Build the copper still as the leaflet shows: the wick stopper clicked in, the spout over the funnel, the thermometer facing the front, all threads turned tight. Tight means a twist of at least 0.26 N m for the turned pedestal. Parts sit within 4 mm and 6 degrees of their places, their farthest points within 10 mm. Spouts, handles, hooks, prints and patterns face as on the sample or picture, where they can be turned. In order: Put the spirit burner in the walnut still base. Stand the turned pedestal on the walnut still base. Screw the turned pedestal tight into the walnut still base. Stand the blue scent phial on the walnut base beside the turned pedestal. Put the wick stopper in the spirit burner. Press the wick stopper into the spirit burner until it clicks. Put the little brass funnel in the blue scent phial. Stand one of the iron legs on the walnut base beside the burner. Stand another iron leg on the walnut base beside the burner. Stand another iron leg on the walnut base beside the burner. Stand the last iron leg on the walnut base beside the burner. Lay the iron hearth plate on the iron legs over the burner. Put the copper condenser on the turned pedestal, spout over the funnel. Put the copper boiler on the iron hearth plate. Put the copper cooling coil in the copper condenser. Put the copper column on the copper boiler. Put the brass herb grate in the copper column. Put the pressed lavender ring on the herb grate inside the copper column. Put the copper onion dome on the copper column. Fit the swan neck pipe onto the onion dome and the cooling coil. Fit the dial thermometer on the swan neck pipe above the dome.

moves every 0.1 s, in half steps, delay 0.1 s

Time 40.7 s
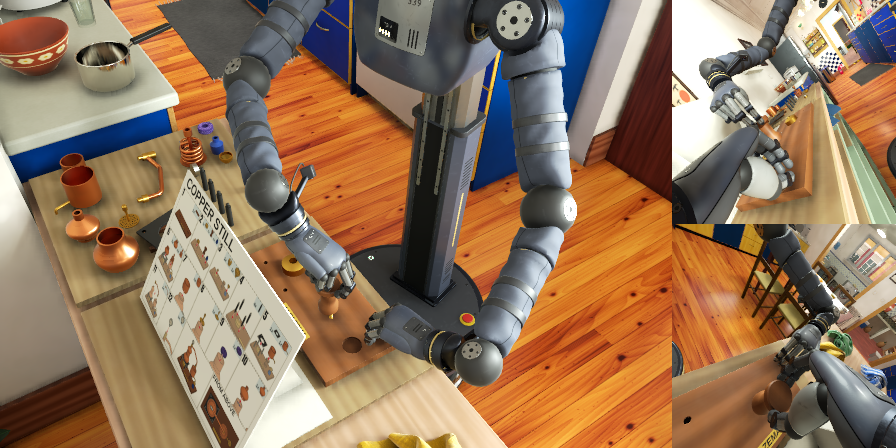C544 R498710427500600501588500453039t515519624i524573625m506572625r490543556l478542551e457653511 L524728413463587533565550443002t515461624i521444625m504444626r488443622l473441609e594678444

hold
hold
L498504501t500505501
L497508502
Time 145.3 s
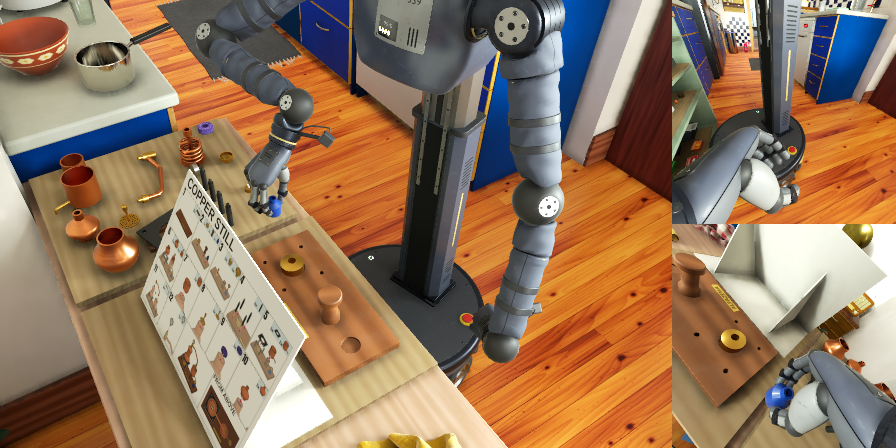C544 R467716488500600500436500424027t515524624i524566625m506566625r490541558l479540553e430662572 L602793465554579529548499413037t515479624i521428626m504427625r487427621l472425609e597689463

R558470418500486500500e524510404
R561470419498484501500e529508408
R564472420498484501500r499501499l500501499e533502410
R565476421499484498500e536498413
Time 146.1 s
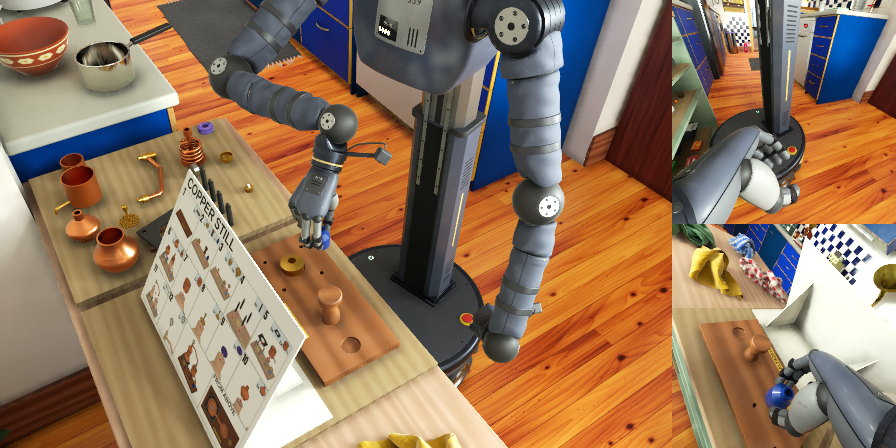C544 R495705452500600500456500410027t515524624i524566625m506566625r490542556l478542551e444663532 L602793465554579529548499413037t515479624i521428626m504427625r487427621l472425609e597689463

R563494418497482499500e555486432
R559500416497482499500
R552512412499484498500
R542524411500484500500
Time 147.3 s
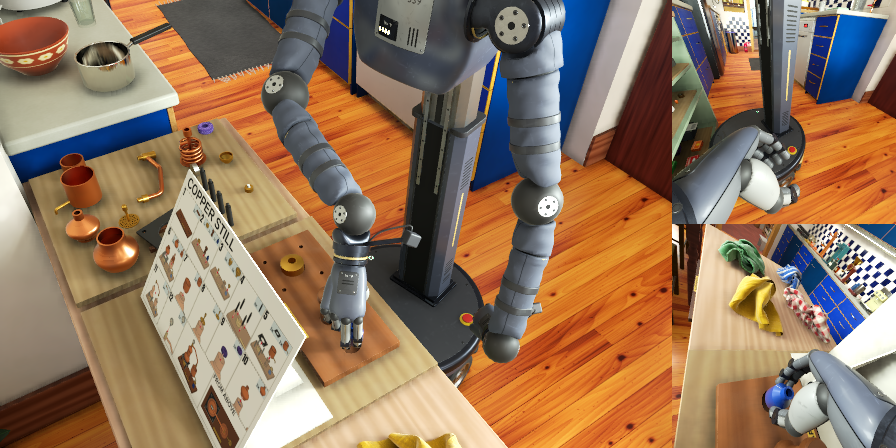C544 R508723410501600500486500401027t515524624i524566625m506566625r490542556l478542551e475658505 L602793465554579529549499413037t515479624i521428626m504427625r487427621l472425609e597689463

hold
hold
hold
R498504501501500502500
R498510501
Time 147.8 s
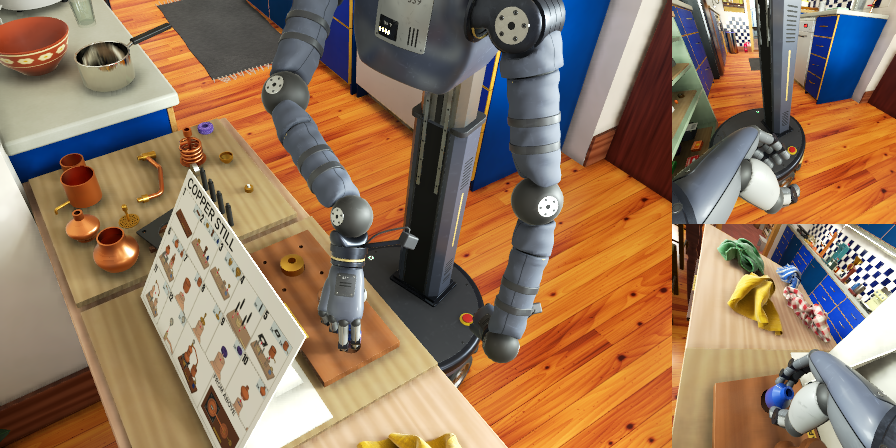C544 R508724410501600499486500401027t515524624i524566625m506566625r490542556l478542551e475658505 L602793465554579529548499413037t515479624i521428626m504427625r487427621l472425609e597689463

R498512501
R498510501502500499500
R500508500
R500508500
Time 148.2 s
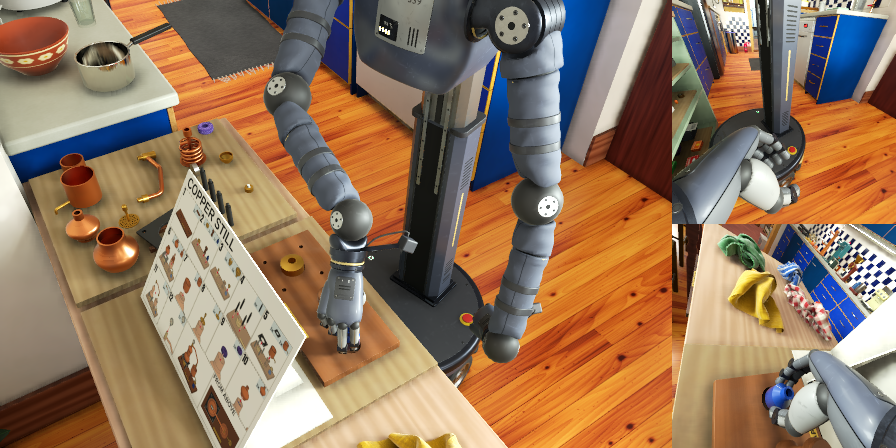C544 R507726410500600501486501401027t515524624i524566625m506566625r490542556l478542551e476659505 L602793465554579529548499413037t515479624i521428626m504427625r487427621l472425609e597689463

R500508500
R500508500
R500508500
R500506500e500494496
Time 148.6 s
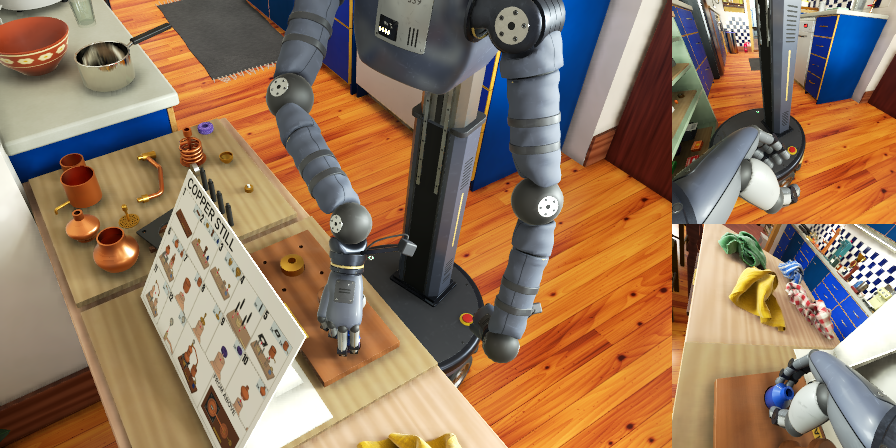C544 R507728410500600501486501401027t515524624i524566625m506566625r490542556l478542551e478659505 L602793465554579529548499413037t515479624i521428626m504427625r487427621l472425609e597689463

hold
hold
Rt501512498i499494499m500495499
R498504501t500505499i500498499m500498499
Rt500499500i500501500m500501500
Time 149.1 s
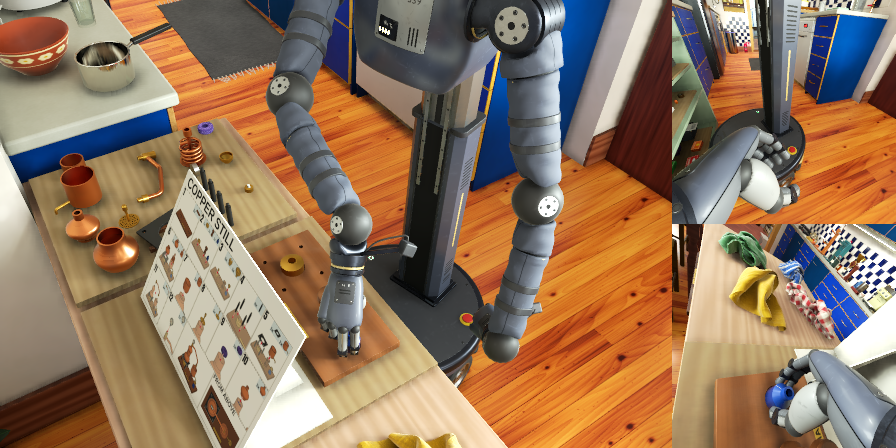C544 R507728410500600501486501401028t515523624i524566625m506566625r490542556l478542551e478658504 L602793465554579529548499413037t515479624i521428626m504427625r487427621l472425609e597689463

Rt500498500i500502500m500502500
Rt500497500i500503500m500503500
Rt500496500i500504500m500504500
Rt500492500i500511500m500511500r500498503l500499501
Rt500495500r500498506l501498505
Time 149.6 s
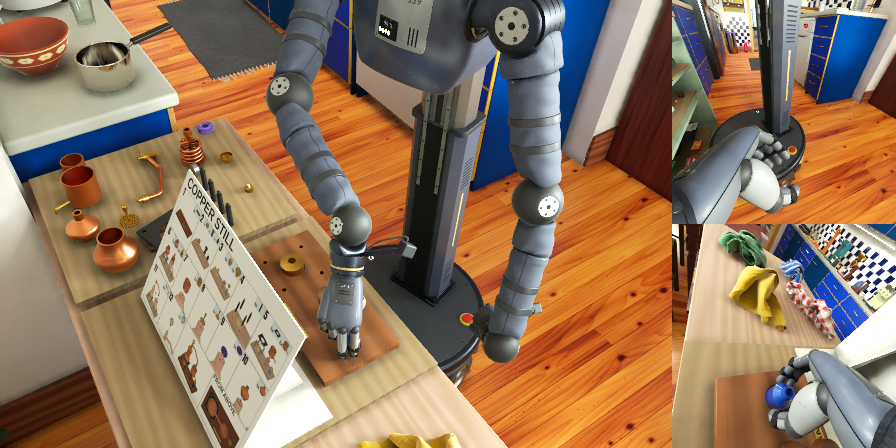C544 R507729410500600501486501401037t515519624i524571625m506570625r490542556l478542551e478659505 L602793465554579529548499413037t515479624i521428626m504427625r487427621l472425609e597689463

Rr500498506l500498504
Rr500500503l501499506
Rr500500502
Rr500500502l501499503
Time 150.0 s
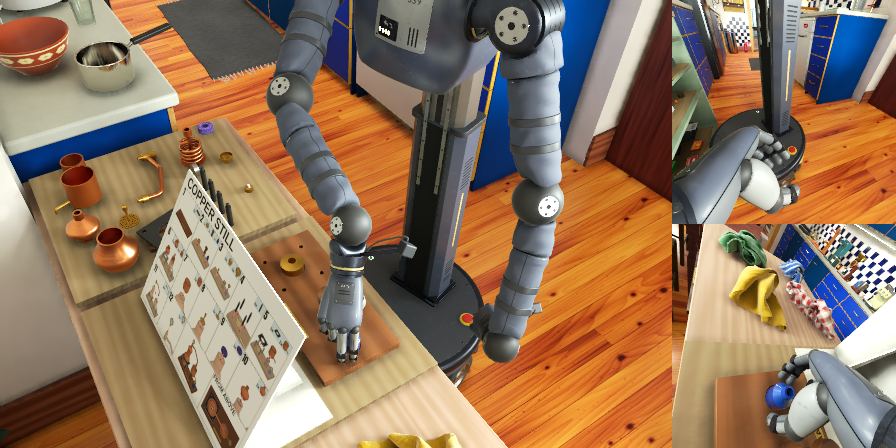C544 R507729410500600501486501401049t515515624i524579625m506579625r490540562l479540557e478659505 L602793465554579529548499413037t515479624i521428626m504427625r487427621l472425609e597689463

R500496500l500500502
R500478500r500500502l500500501
R501454502r500500502
R504436507500502500500
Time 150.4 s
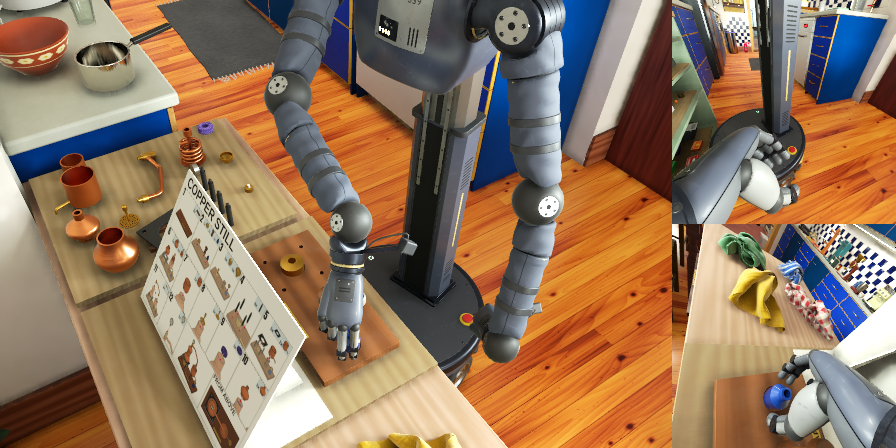C544 R507726410500600501486501401049t515515624i524579625m506579625r490540565l479539559e477658505 L602793465554579529548499413037t515479624i521428626m504427625r487427621l472425609e597689463

R508428516500504500500
R511432545500506500500
R511436573500508500500e438494525
R497452593500512500500e431500537
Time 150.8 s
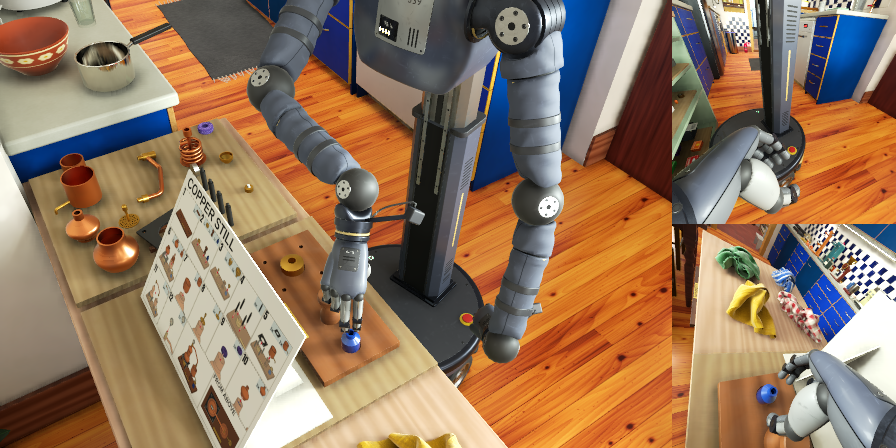C544 R509711417500600500482500402049t515515624i524579625m506579625r490540566l479539559e468655506 L602794465554579529548499413037t515479624i521428626m504427625r487427621l472425609e597689463

R479466601502514499500e431506548
R461480603502514499500e432512557
R449488598503514501500e434512565
R441498596503514501500e437510570
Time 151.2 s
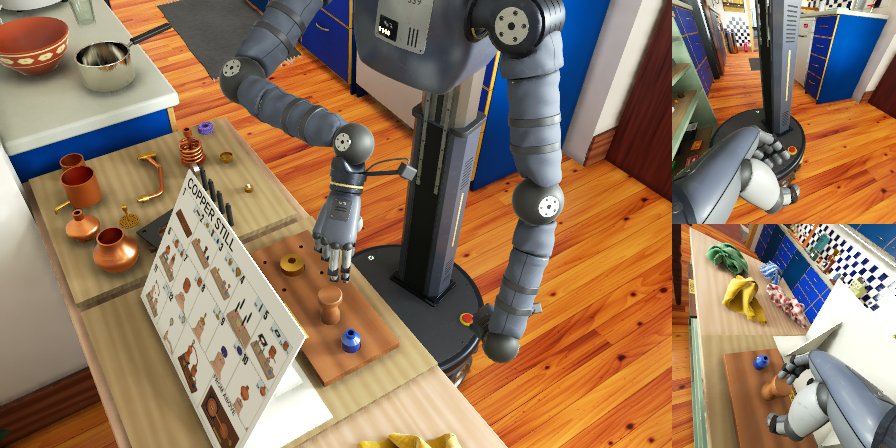C544 R504704438500600499472500404049t515515624i524579625m506579625r490540566l479539559e453656516 L602793465554579529548499413037t515479624i521428626m504427625r487427621l472425609e597689463

R438502595502514499500e439508577
R435508593502516499500e442508582
R431512591503516501500e448506585
R430516589501516502500e454502591
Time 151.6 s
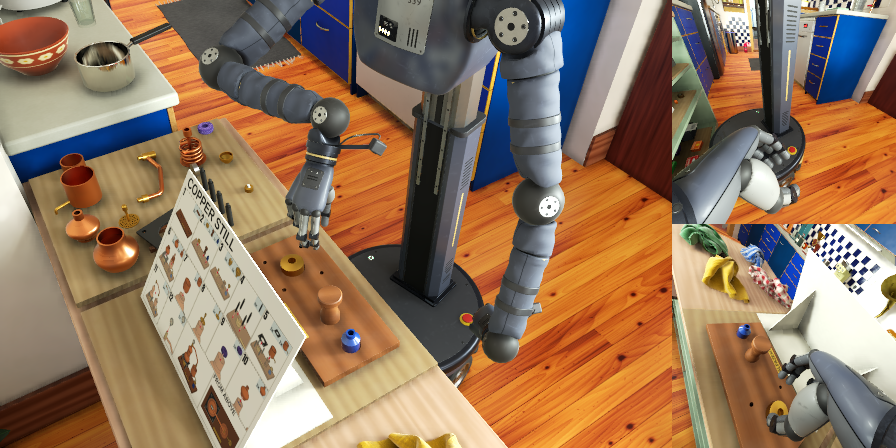C544 R490704458501600499461500408049t515515624i524579625m506579625r490540566l479539559e440659533 L602793465554579529548499412037t515479624i521428626m504427625r487427621l472425609e597689463

R431518588500518500500e459498595
R433520587502518499500e464496599
R433522587502516499500e469490600
R433524587500516500500e474484604
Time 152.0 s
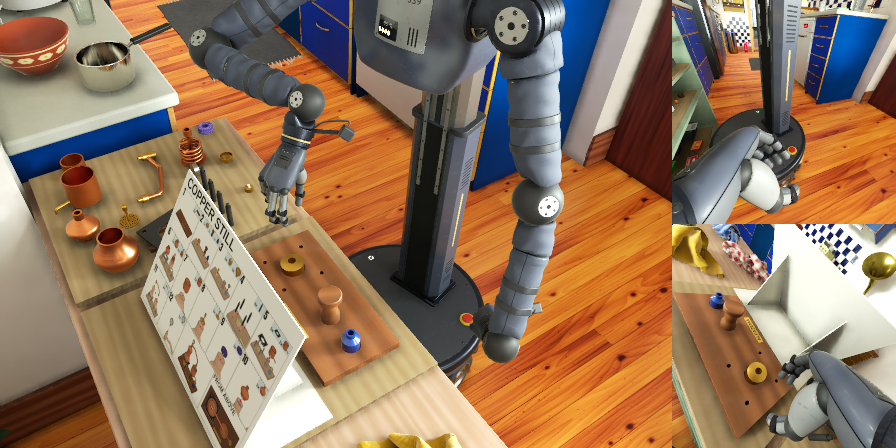C544 R475708477501600499450500414049t515515624i524579625m506579625r490540566l479539559e430658554 L602793465555579529549499413037t515479624i521428626m504427625r487427621l472425609e597689463

R433526587501516502500e480480603
R436530588501516502500e487476603
R440532587500516500500e494472602
R444534590500516500500e499468599
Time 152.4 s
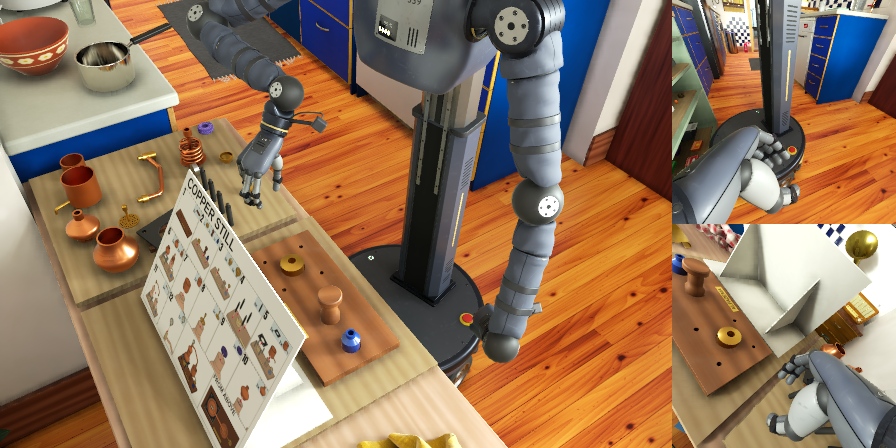C544 R461714496500600499439499420049t515515624i524579625m506579625r490540566l479539559e426654577 L602793465555579529549499413037t515479624i521428626m504427625r487427621l472425609e597689463

R449536589500514500500
R456534582500512500500
R467532573500510500500
R477528563500508500500
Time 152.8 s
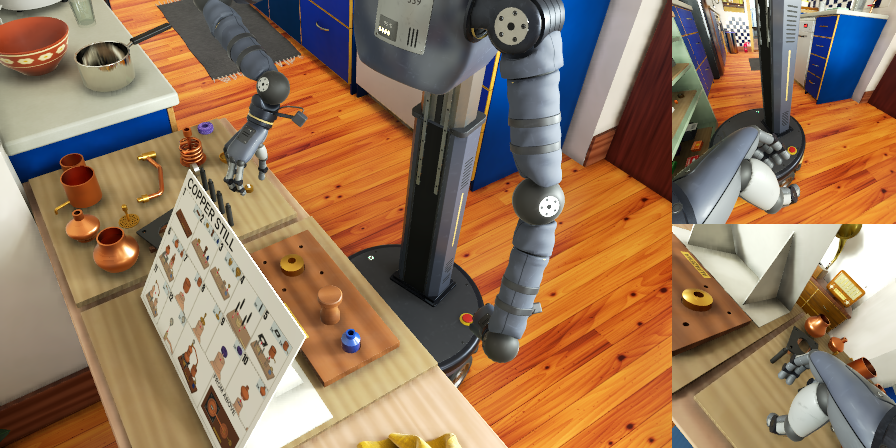C544 R450721515500600499432499427049t515515624i524579625m506579625r490540566l479539559e427647597 L602793465554579529548499413037t515479624i521428626m504427625r487427621l472425609e597689463

R485522549500506500500
R493514527503504501500
hold
R500500500
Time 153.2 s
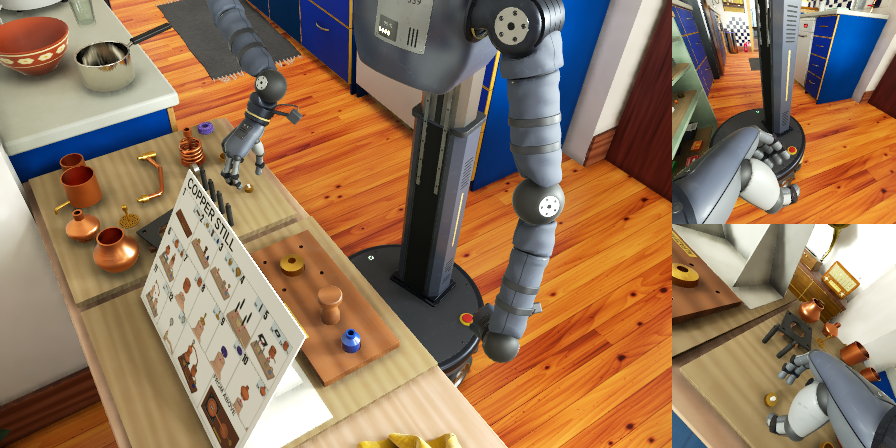C544 R448725524500600500429500430049t515515624i524579625m506579625r490540566l479539559e429643606 L602793465554579529548499413037t515479624i521428626m504427625r487427621l472425609e597689463

hold
R500502500t500504500i500497500m500497500
R501516502t500505500i500495500m500495500
R501530502t500505500i500495500m500495500
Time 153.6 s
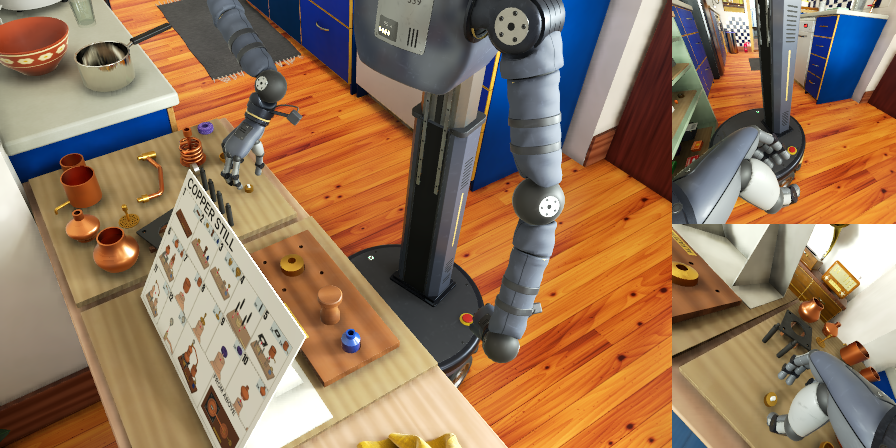C544 R447726524500600500429500430046t515516624i524578625m506577625r490540566l479539559e429643606 L602793465554579529548499413037t515479624i521428626m504427625r487427621l472425609e597689463

R500532500t500501500i500499500m500499500
R498528501t501504500i499498500m500498500
R501518502t500501500i500498500
R499510503t500503500
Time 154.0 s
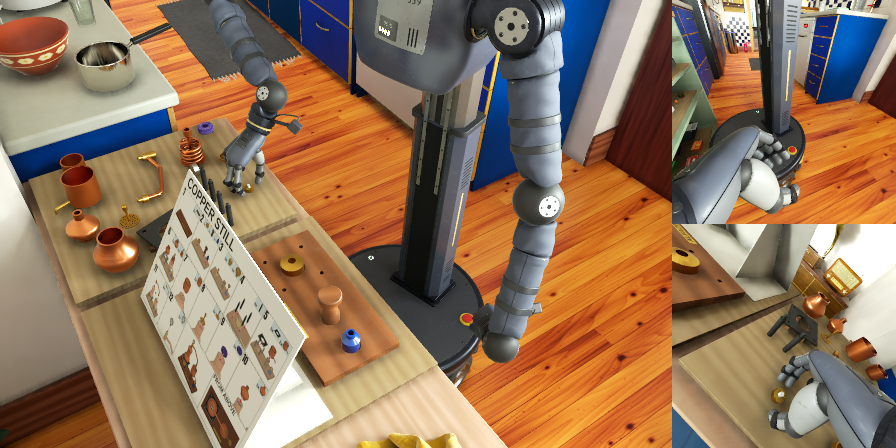C544 R447732524500600500429500430038t515520624i524574625m506573625r490540566l479539559e429646604 L602793465554579529548499413037t515479624i521428626m504427625r487427621l472425609e597689463

Rt501509498i500495499m500495499r500501498l500500498
Rt501514497i499492499m500493498r500500497l501500497
Ri499493499
Rt500506500i499497500m500499500r500500497l501501497
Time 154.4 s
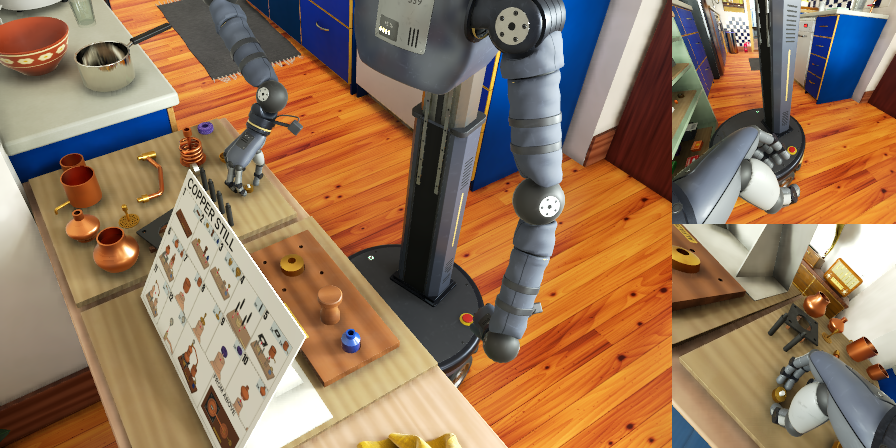C544 R447732524500600500429500429023t516530622i524569625m506567624r490540564l479539557e430647604 L602793465554579529548499413037t515479624i521428626m504427625r487427621l472425609e597689463

Rt499489503i500504501m500506502r500500502l500500502
R500504504500502500500t500491502i500497501m500498502r500500504l500499503
R499504503t500493501m500497501
Ri500495500m500495500
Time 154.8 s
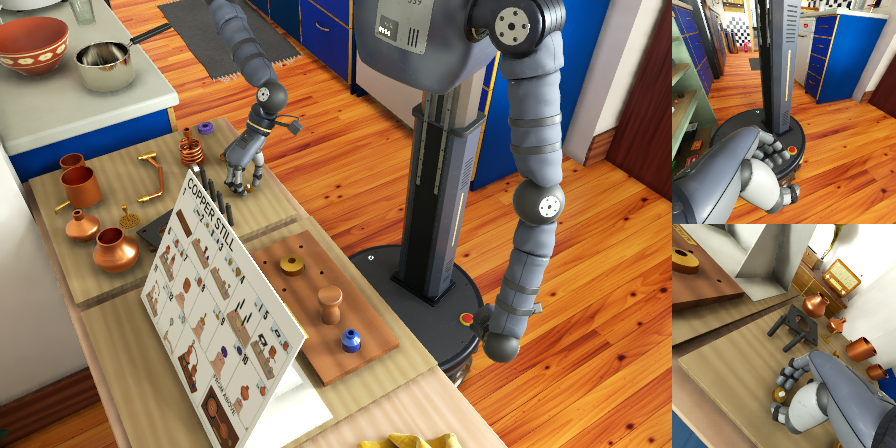C544 R447732524500600499429499430026t515527624i523568626m506568626r490540565l479539559e430647604 L602793465554579529548499413037t515479624i521428626m504427625r487427621l472425609e597689463

R502504503i500493500m500494500
Rm500495500
Ri500492499m500495500
Ri500490499m500494500
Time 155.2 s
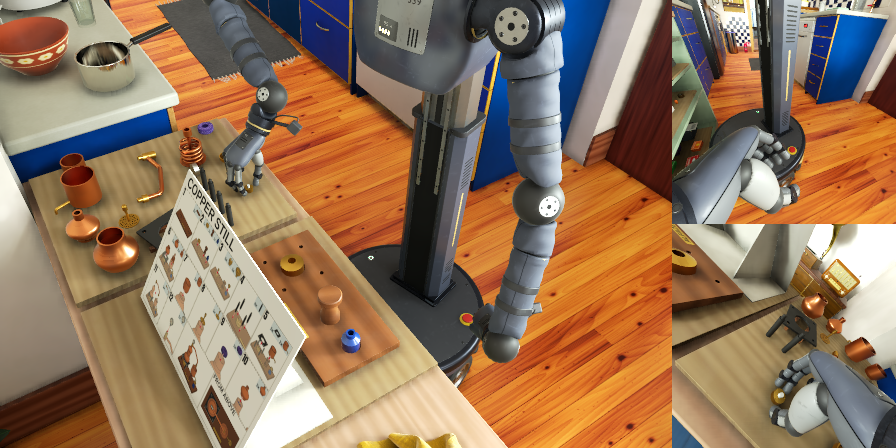C544 R447732523499600499428499430025t515524624i524565627m506561626r490540566l479539559e430647604 L602793465554579529548499413037t515479624i521428626m504427625r487427621l472425609e597689463

Ri500490499m500495500
Ri499491499m500494500
Ri499490498m500499499
Rt500505500i499494498m500498499r500500499
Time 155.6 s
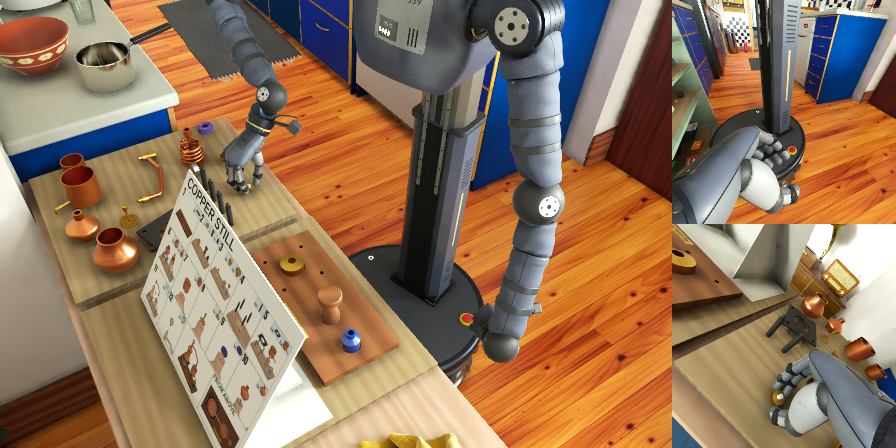C544 R447732523499600499428498430019t515523624i525558627m506557626r490540566l479539559e430647605 L602793465554579529548499413037t515479624i521428626m504427625r487427621l472425609e597689463

Rt501509498i498493497m500496497r500500497l500501498
Rt501512497i498492496m500494497l501500497
Ri498492497r500500497l501501497
Rr500500497l501501498
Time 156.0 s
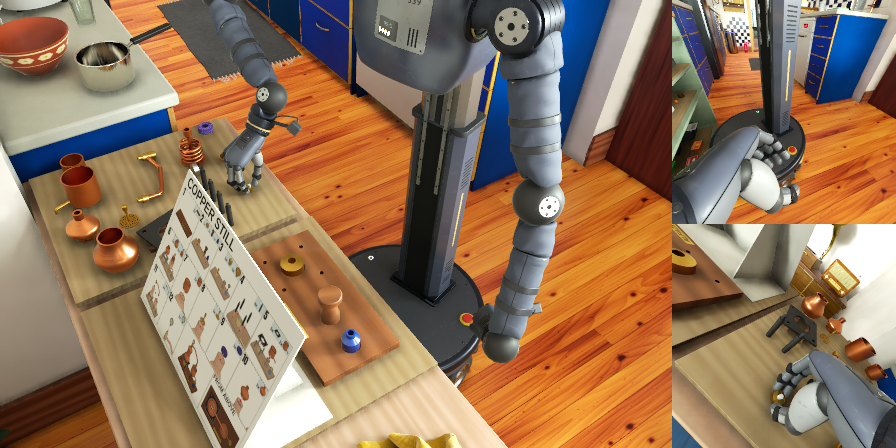C544 R447732523499600499428499430014t515527624i524557626m506556625r490540564l479539557e430647604 L602793465554579529548499413037t515479624i521428626m504427625r487427621l472425609e597689463

Rr500500497l500500498
Rr500500497l500500498
Rr500500497l500500498
hold
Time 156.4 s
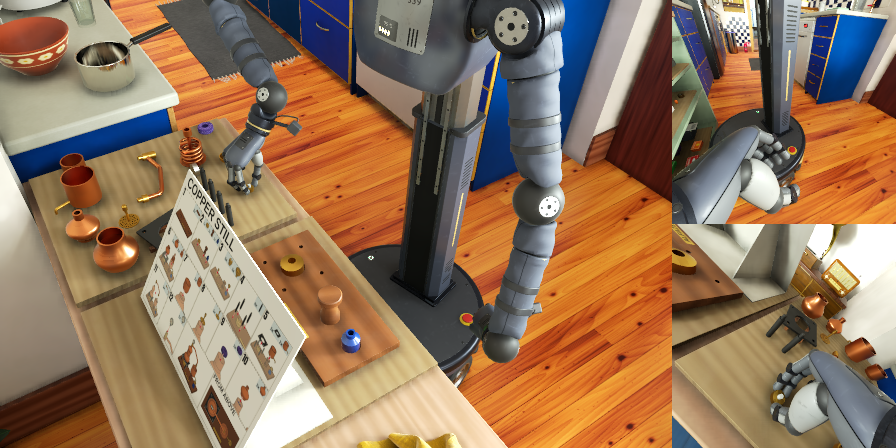C544 R447732523499600499429499430014t515528624i524557626m506556625r490540560l479540554e430647604 L602793465554579529548499413037t515479624i521428626m504427625r487427621l472425609e597689463

Rr500501497l500501498
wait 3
Rr500501499l500501499
hold
hold
Rr499502499
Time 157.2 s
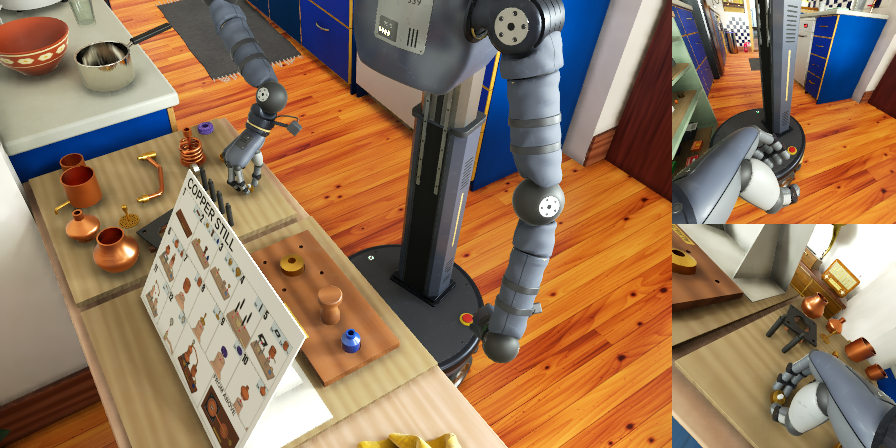C544 R447732523499600499429499430014t515528624i524557626m506556625r490542556l478542551e430647604 L602793465554579529548499413037t515479624i521428626m504427625r487427621l472425609e597689463

R505498504
R506480506
R508462498502498499500e490478503
R515456482502496499500
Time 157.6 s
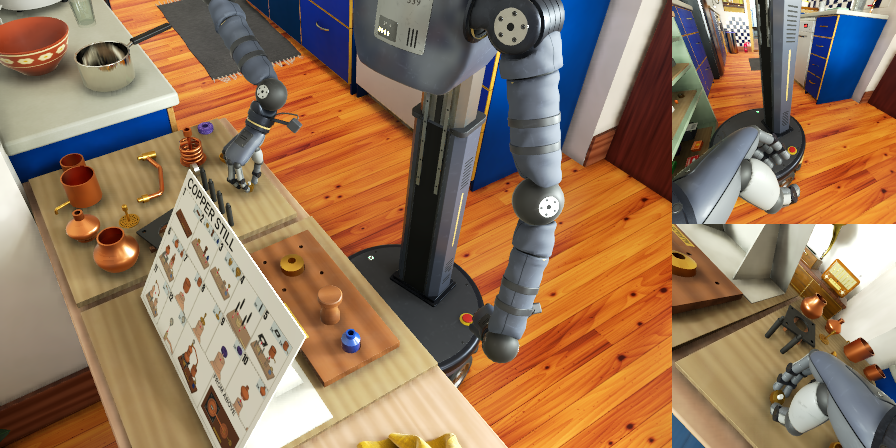C544 R447730524500600499429499430014t515527624i524557626m506556625r489543556l478542551e429646605 L602793465555579529548499413037t515479624i521428626m504427625r487427621l472425609e597689463

R519460458500494500500
R530470430500490500500
R538478412500488500500
R541484405500488500500e494542408
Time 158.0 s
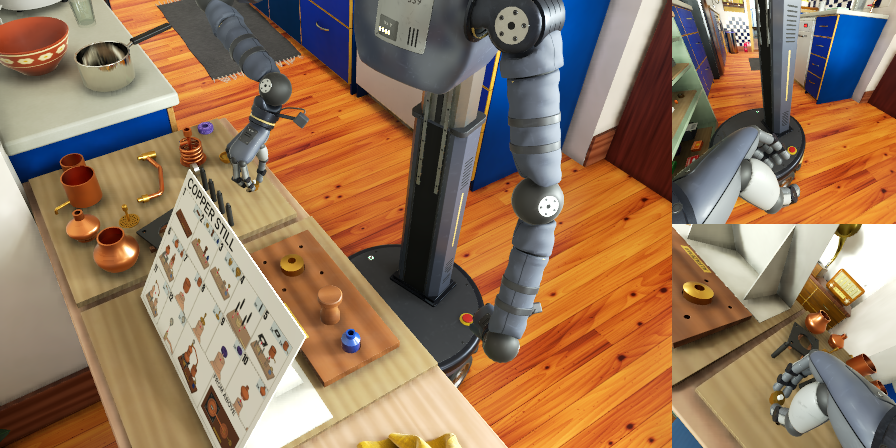C544 R453722513500600500433500426014t515527624i524556626m506555625r489543556l478542551e428647599 L602793465554579529548499413037t515479624i521428626m504427625r487427621l472425609e597689463

R541486405500488500500e496536404
R541488405500486500500e501532404
R541488405500486500500e506528405
R540488404500486500500e512522407
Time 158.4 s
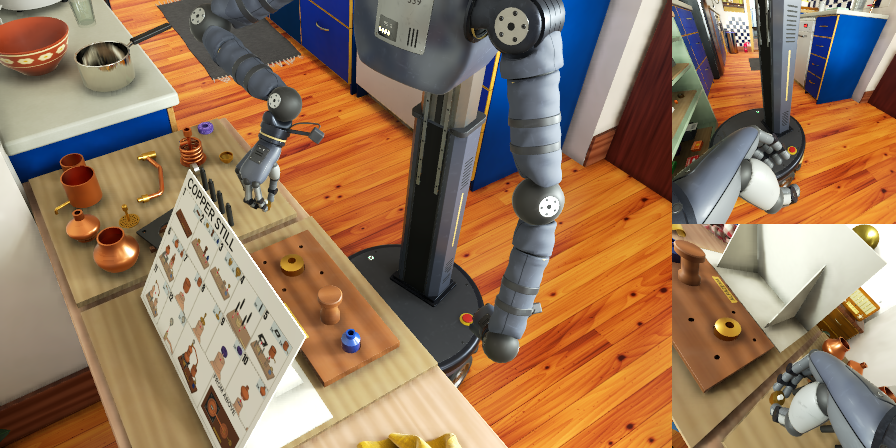C544 R462719492500600500441500420014t515527624i524556626m506555625r489543556l478542551e427656578 L602793465554579529548499412037t515479624i521428626m504427625r487427621l472425609e597689463

R539490406500486500500e517516408
R539490409500488500500e520512413
R536492416497490499500e523510418
R532496425497492499500e523508430
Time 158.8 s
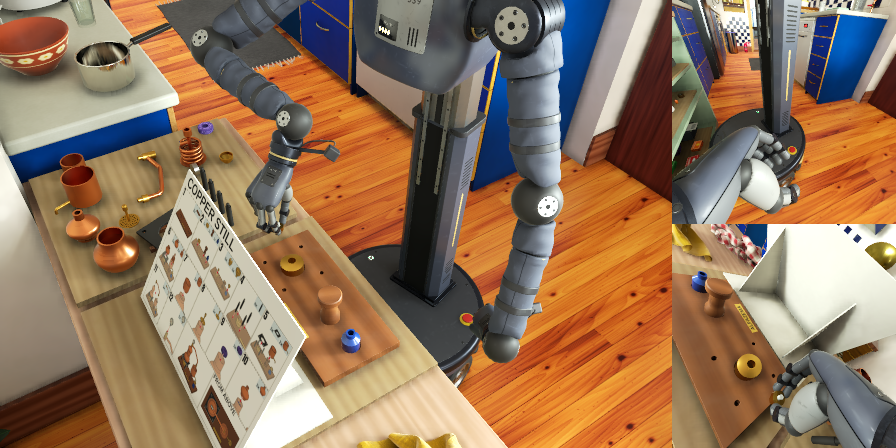C544 R470717472500600500449500414014t515527624i524556626m506555625r489543556l478542551e431660558 L602793465554579529549499413037t515479624i521428626m504427625r487427621l472425609e597689463

R527502437500494500500e523506442
R522506452500496500500
R517508466498496501500
hold
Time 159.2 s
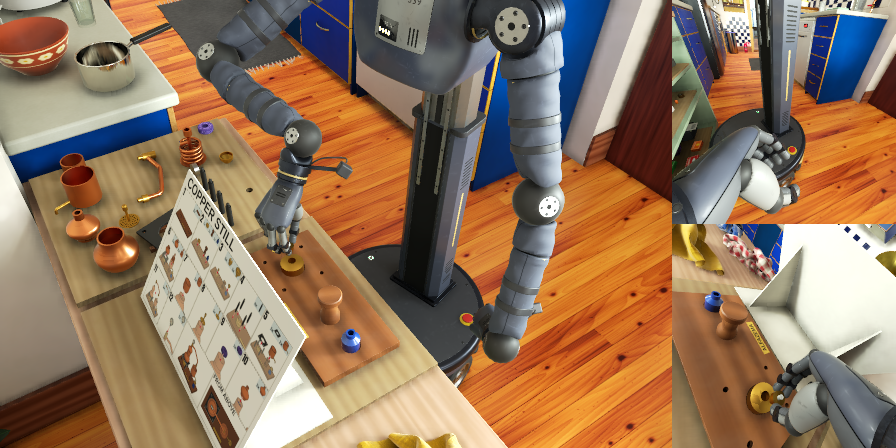C544 R476718459500600500452500412014t515527624i524556626m506555625r489543556l478542551e436661544 L602793465554579529549499413037t515479624i521428626m504427625r487427621l472425609e597689463

hold
R498500501
hold
R500502500
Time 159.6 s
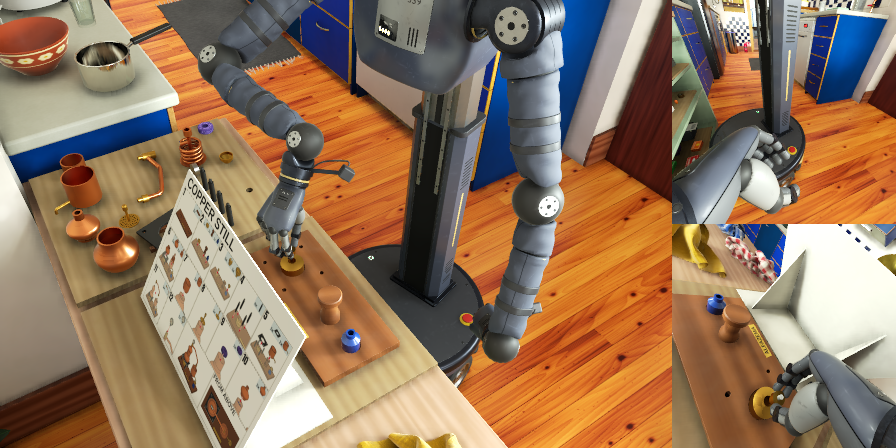C544 R476718458500600499453499412014t515527624i524556626m506555625r489543556l478542551e437662543 L602793465554579529548499413037t515479624i521428626m504427625r487427621l472425609e597689463

R500506500501500497500
R500510500502500496500
R499510498504500495500
R502510499
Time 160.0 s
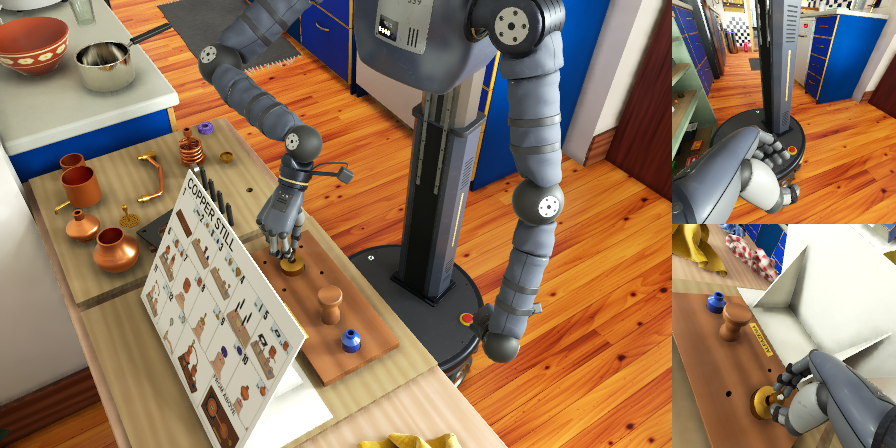C544 R477720458502600501453501412014t515527624i524556626m506555625r489543556l478542551e437662543 L602793465554579529548499413037t515479624i521428626m504427625r487427621l472425609e597689463

R502512499
R500512500
R500510500
R500510500
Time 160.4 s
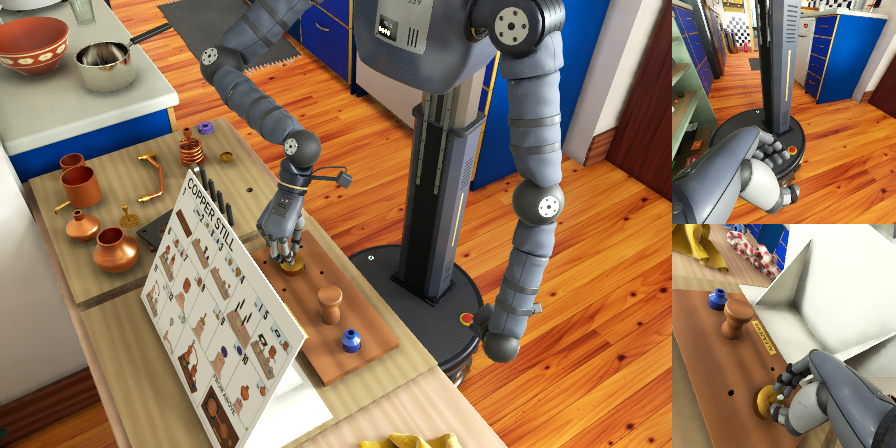C544 R477722457503600501453502412014t515527624i524556626m506555625r489543556l478542551e438663543 L602793465554579529548499413037t515479624i521428626m504427625r487427621l472425609e597689463

R500512500
R500508500t500509498i499494498
R500504500
hold
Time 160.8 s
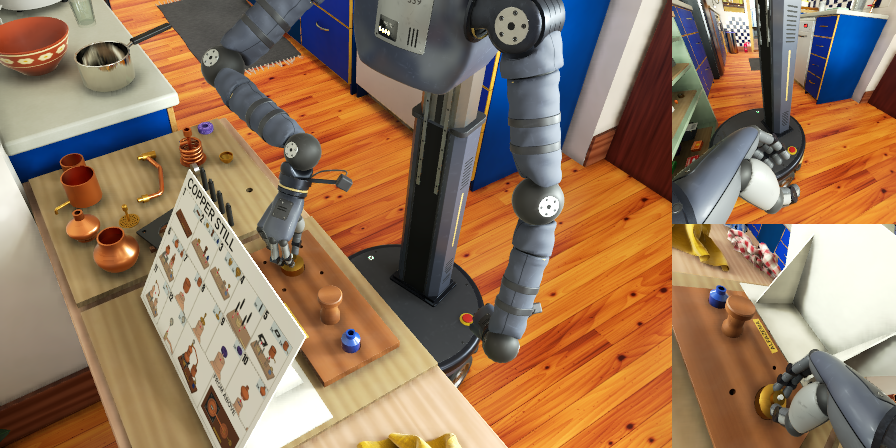C544 R477724457502600501453502412014t515527624i524556626m506555624r489543556l478542551e438664543 L602793465554579529548499413037t515479624i521428626m504427625r487427621l472425609e597689463

hold
Rt500505499i499497499m500498499
Rt501500500i499500500m500499500
Rt500499500i500502500m500502500
Rt500497500i500503500m500503500
Rt500496500i500504500m500504500
Rm500504500
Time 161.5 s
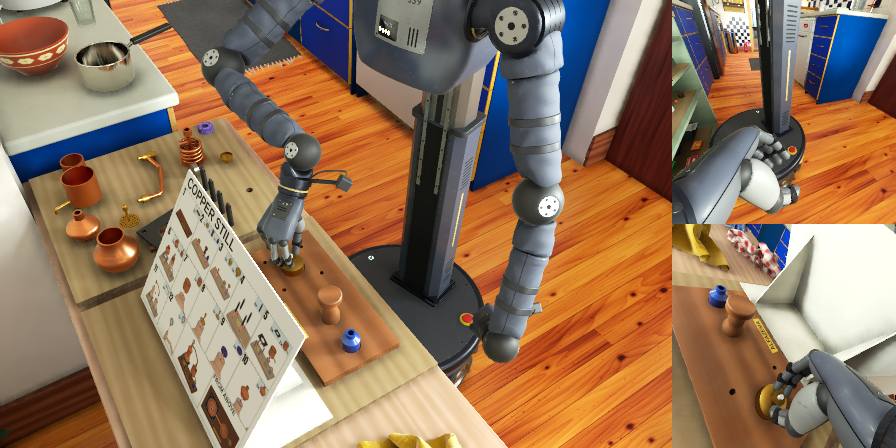C544 R477724457503600501453502412019t515524624i524558626m506557624r489543556l478542551e438664543 L602793465554579529548499413037t515479624i521428626m504427625r487427621l472425609e597689463

Rt501500500i500507500m500508500r500498502l500499502
Rt500503501i500507500r500499504l500499503
R501494502t500505501m500505501r501497504l501498506
R502488503498500501500r500499506l501499504
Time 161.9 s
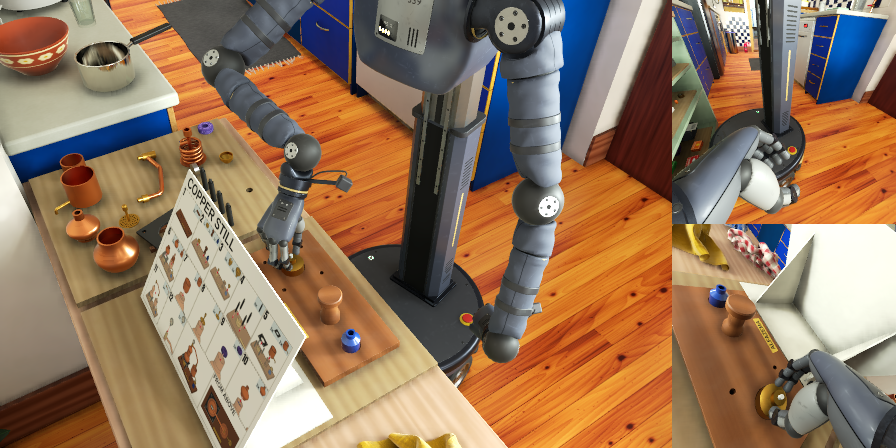C544 R477724457503600501453502412027t515524624i524566626m506565625r490542559l478541553e438664543 L602793465554579529548499413037t515479624i521428626m504427625r487427621l472425609e597689463

R503484505498500504500r500499503l500500503
R503482505498500504500i499500500r500500502l500500502
R502486503498500504500r500500502
hold
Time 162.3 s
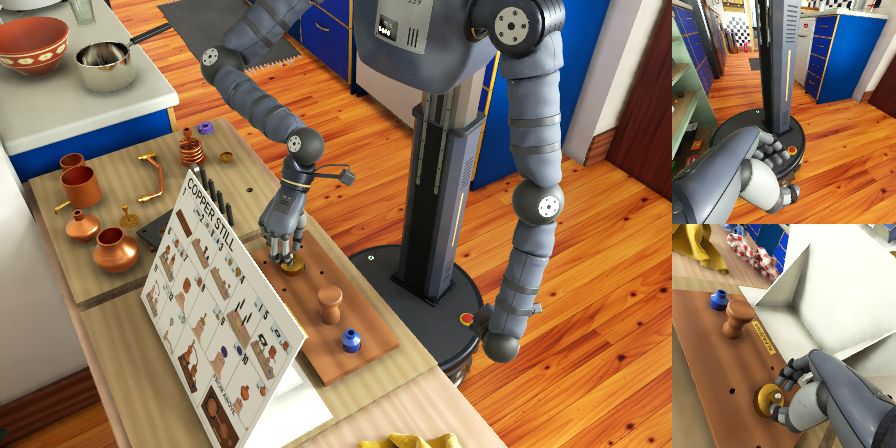C544 R477721458500600500453500412025t515527625i524567626m506566625r490540563l478540558e438664543 L602793465554579529548499413037t515479624i521428626m504427625r487427621l472425609e597689463

Rr500500502l501500501
Rr500500502
Rl501500501
Rt500506500i500494500m500495500
hold
Rt500506500i500493500m500495500
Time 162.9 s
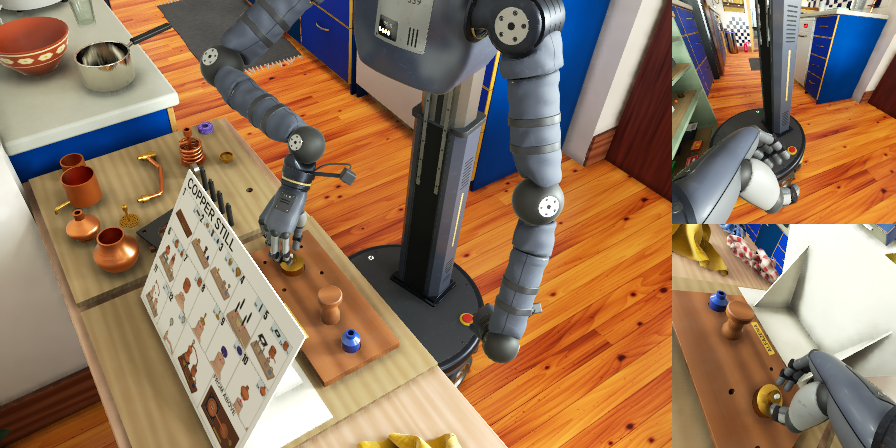C544 R477720458500600499453499412023t515528625i523566626m506565625r490540566l479540559e438664544 L602793465554579529548499413037t515479624i521428626m504427625r487427621l472425609e597689463

Rt500506500i500494500m500495500
Rt500504499i500497499m500498499
Rt501516495i499491497m499492497r500500498l500500499
Rt500505498i500496499m500497499r500501500l500499500
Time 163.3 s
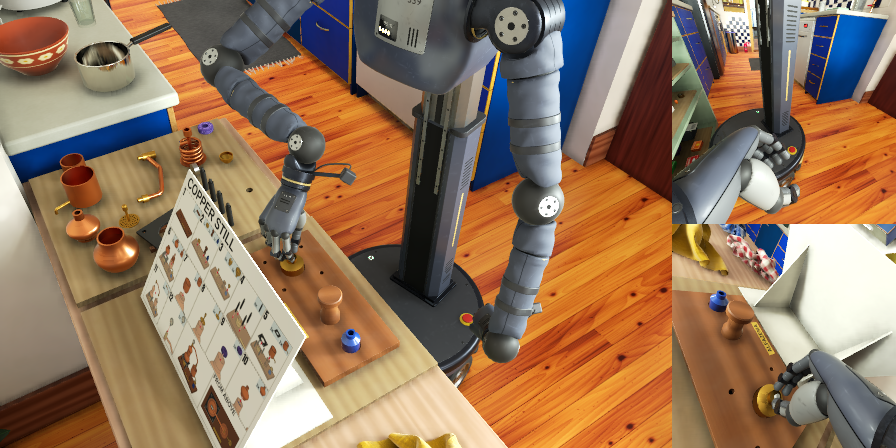C544 R477720458500600499453499412008t515536625i523558626m506559625r490540566l479540559e438664544 L602793465554579529548499413037t515479624i521428626m504427625r487427621l472425609e597689463

Rt501510496i499494498m500495498r500500498l500500498
R499504503t500501500i500499500m500500501r500500497l500500497
R498512504m500501500r500500497e497498502
R496518505t500499500r500500497l501501498
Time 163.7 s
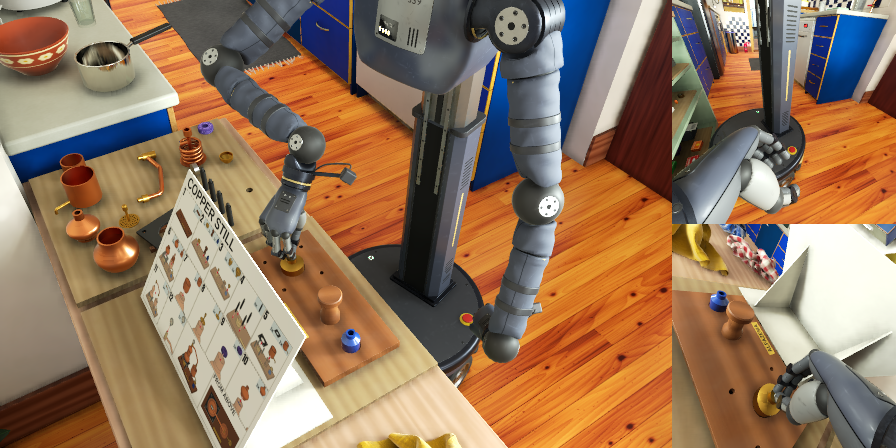C544 R477720458500600499453499412000t516543622i523553624m506554623r490540564l479539558e438664544 L602793465554579529548499413037t515479624i521428626m504427625r487427621l472425609e597689463

R494524506t500501500i500499500r500500497l501501498
R493532509m500499500l500501498
R492538510r500501498l500500498
R490542511l500500499
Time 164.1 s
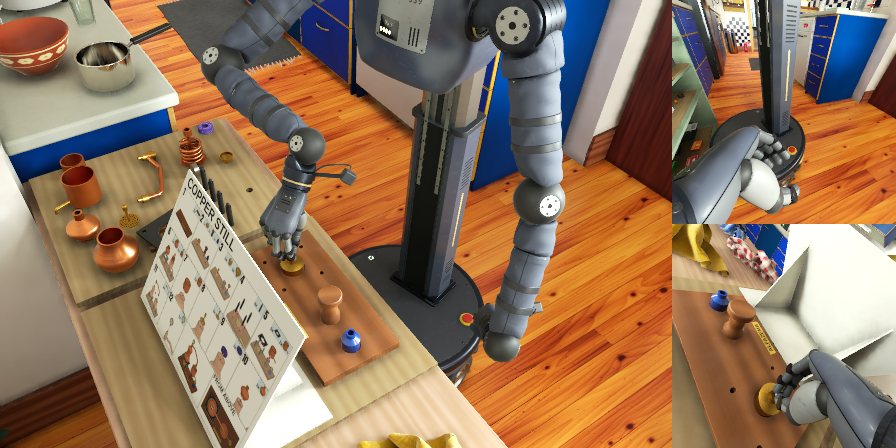C544 R477722459500600497454498411000t515541622i523553624m506555624r490540560l479540554e438664544 L602793466554579529549499413037t515479624i521428626m504427625r487427621l472425609e597689463

hold
R490540511
hold
R491536508
R494526506
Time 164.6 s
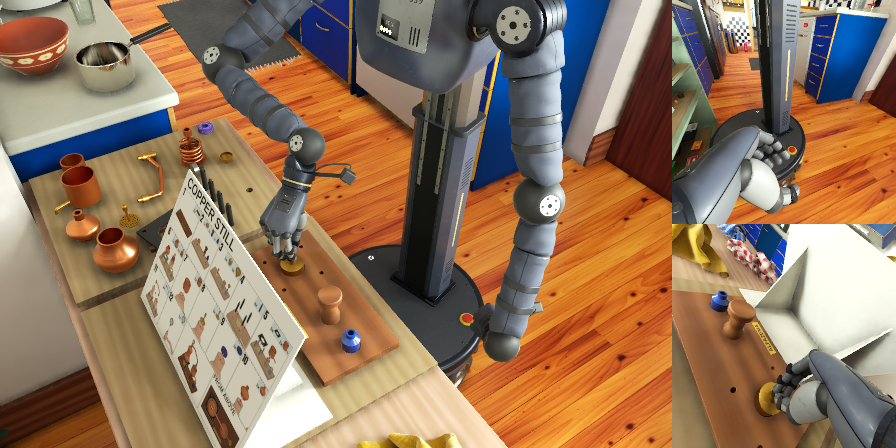C544 R477722459500600496454497411000t515542622i524553624m506554624r490541559l479540553e437664545 L602793466554579529549499413037t515479624i521428626m504427625r487427621l472425609e597689463

R495518503
R496510500
R497506499r500501499
R497506499
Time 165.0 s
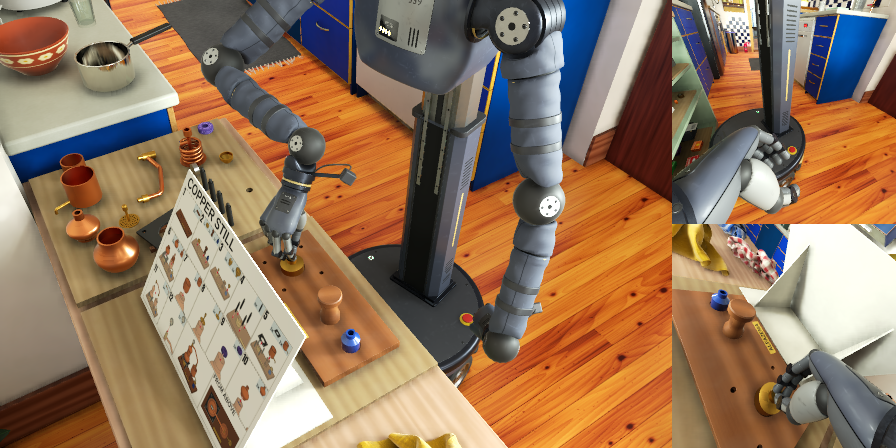C544 R477722459500600498453499412000t515542623i524554625m506554624r490541559l479540553e438664544 L602794465554579529548499413037t515479624i521428626m504427625r487427621l472425609e597689463

Rt501501500m500501501
Rt501500500
Rt500499501i499500500m500502501r500500501
R496492500t500499500i499500500m500501500
R497466502502502499500t500501500i501500500m500499499r500500499e488482496
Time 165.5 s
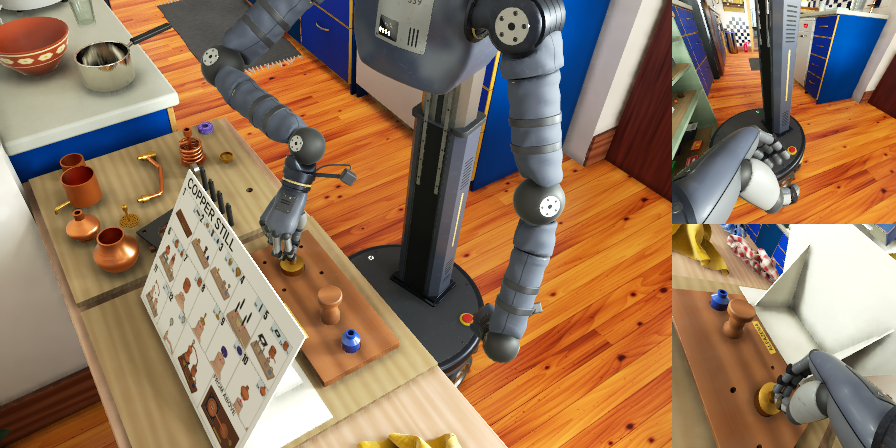C544 R478721459500600499453499412000t515541623i523554625m506555625r490542558l479540553e438664544 L602793465554579529548499413037t515479624i521428626m504427625r487427621l472425609e597689463

R490454518500504500500t500499499i501501500m500500499r500500499
R479460543500508500500t500489500i501511500m500510500r500500502l500499502
R468478568500512500500t500479501i500520500m500519501r500500504l501498503
R459492587500514500500t500475502i500520501m500523502l501498503e470488579
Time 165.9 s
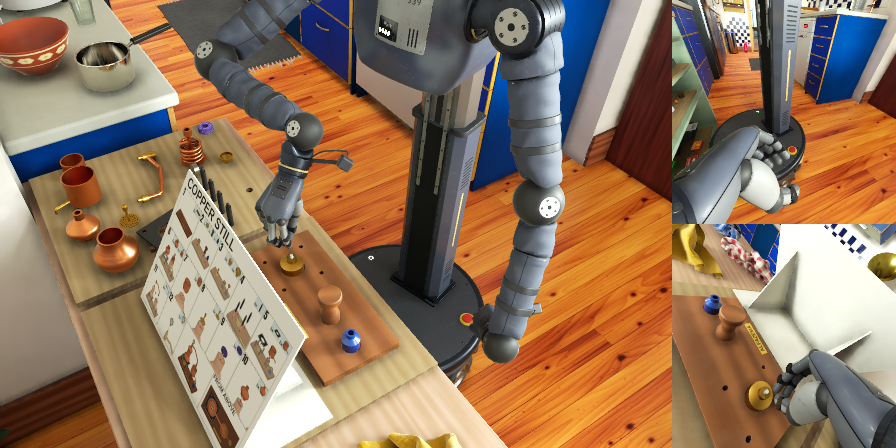C544 R475714463500600499450499413004t515539623i524556625m506558624r490542559l479540554e434661547 L602793465554579529548499413037t515479624i521428626m504427625r487427621l472425609e597689463

R454502595500516500500t500482501i500517501m500516501r499500503l501499502e470486590
R454508598502516499500l500500502e476486596
R454512598502518499500r500500502e482484597
R454512598500518500500l500500501e487476599
